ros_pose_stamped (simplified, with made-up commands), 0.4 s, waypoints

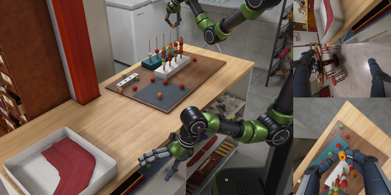R 438 -743 253, -1 -20 -98, -100 -3 1, 14, tips 0 -17 145, 12 15 147, -12 15 147. L 593 352 102, 78 20 -60, -58 -15 -80, 126, tips 0 75 145, 12 -74 147, -12 -74 147. Base. Camera 581 1011 861, 3 -83 -56, -100 0 -6
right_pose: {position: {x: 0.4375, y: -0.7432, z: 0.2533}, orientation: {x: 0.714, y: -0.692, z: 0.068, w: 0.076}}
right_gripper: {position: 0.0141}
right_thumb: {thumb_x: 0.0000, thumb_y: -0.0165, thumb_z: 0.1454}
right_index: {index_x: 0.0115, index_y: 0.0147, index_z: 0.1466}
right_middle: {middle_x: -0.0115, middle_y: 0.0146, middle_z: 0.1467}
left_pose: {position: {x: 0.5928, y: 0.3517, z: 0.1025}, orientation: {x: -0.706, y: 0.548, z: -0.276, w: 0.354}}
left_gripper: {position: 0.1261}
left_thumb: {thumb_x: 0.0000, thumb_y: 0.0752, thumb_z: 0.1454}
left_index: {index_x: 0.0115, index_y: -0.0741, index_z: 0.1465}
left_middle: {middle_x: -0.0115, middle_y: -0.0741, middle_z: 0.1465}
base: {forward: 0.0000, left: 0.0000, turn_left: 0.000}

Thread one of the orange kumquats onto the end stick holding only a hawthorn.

right_pose: {position: {x: 0.4541, y: -0.7524, z: 0.2473}, orientation: {x: 0.714, y: -0.692, z: 0.068, w: 0.076}}
right_gripper: {position: 0.0000}
right_thumb: {thumb_x: 0.0000, thumb_y: -0.0103, thumb_z: 0.1433}
right_index: {index_x: 0.0115, index_y: 0.0105, index_z: 0.1453}
right_middle: {middle_x: -0.0115, middle_y: 0.0095, middle_z: 0.1448}
left_pose: {position: {x: 0.5929, y: 0.3518, z: 0.1024}, orientation: {x: -0.706, y: 0.548, z: -0.276, w: 0.354}}
